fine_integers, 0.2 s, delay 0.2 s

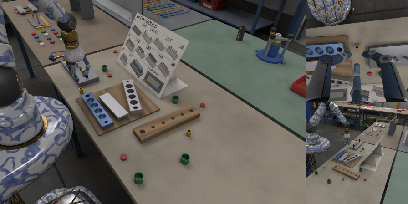R 401 221 103, 1 0 -100, 73 69 1, 34, tips 0 -25 146, 21 12 146, -22 12 146. Base. Camera -31 -622 707, 58 50 -64, 68 -73 3
40126,22144,10313,12423,28766,103,3362,0,-2456,14629,2146,1226,14640,-2191,1234,14624,0,0,0

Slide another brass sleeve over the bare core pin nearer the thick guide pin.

39891,21998,6347,12425,28770,97,3335,0,-2474,14606,2162,1224,14635,-2200,1242,14619,0,3,-1
